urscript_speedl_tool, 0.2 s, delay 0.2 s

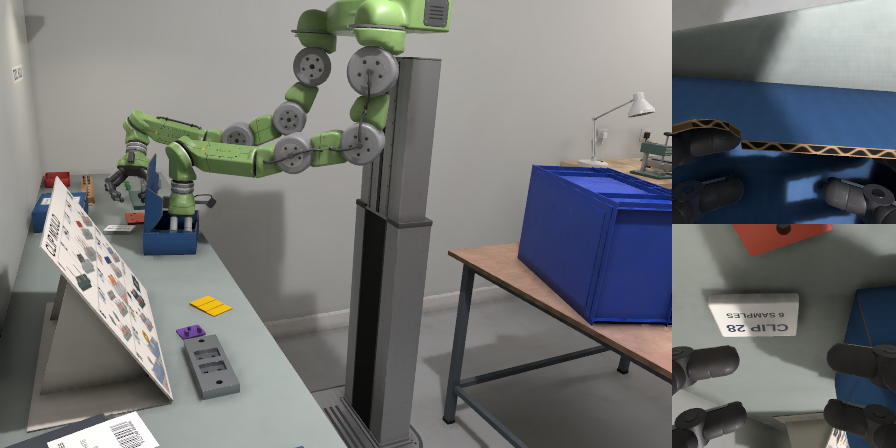R -578 420 1503, 6 80 -59, 99 0 11, 46, tips 19 -31 130, 18 31 131, -18 31 131, -18 -30 130. L -403 505 1385, -6 100 -2, 25 0 -97, 46, tips 18 31 130, 18 -30 129, -18 -31 130, -18 31 130. Base. Camera 505, 2 29 96, 100 -5 0

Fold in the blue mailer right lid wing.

speedl(in_tool([-0.011, 0.095, 0.006, -0.12, -0.03, -0.13]), a=5) # right
rq_move(162) # right
set_thumb([0.000, 0.000, 0.000]) # right
set_index([0.000, 0.000, 0.000]) # right
set_middle([0.000, 0.000, 0.000]) # right
set_ring([0.000, 0.000, 0.000]) # right
speedl(in_tool([0.000, -0.002, 0.000, 0.00, -0.02, -0.02]), a=5) # left
rq_move(160) # left
set_thumb([0.000, -0.005, 0.002]) # left
set_index([0.000, 0.000, 0.000]) # left
set_middle([0.000, 0.000, 0.000]) # left
set_ring([0.000, 0.000, 0.000]) # left
set_base([0.000, 0.000, 0.00])
